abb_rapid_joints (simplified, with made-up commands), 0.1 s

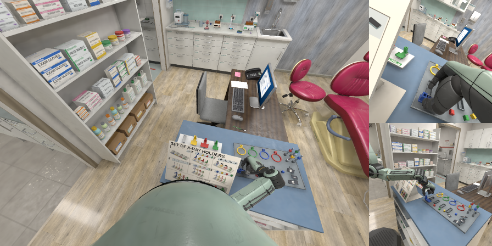R joints 61 13 84 33 -79 -42, 442 -379 79, 4 20 -98, 96 -27 -2, 18, tips 20 30 148, 21 81 150, 7 53 90, -13 48 79. Torso joints 818. Base. Camera 106 1 944, 64 2 -77, 3 -100 0
MoveAbsJ [60.8,13.0,84.5,33.0,-79.0,-42.4], v10, fine, tool0;
g_MoveTo 17.6;
Set_thumb [19.7,30.2,148.5];
Set_index [20.6,81.2,150.4];
Set_middle [7.5,52.6,89.6];
Set_ring [-13.4,48.4,79.5];
Set_torso [818.2];
Set_base [0.0,0.0,0.0];

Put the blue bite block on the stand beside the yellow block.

MoveAbsJ [60.5,12.4,83.2,33.1,-77.2,-43.1], v80, fine, tool0;
g_MoveTo 18.3;
Set_thumb [19.6,30.2,148.4];
Set_index [20.4,81.6,150.4];
Set_middle [7.4,52.5,89.6];
Set_ring [-13.4,48.4,79.6];
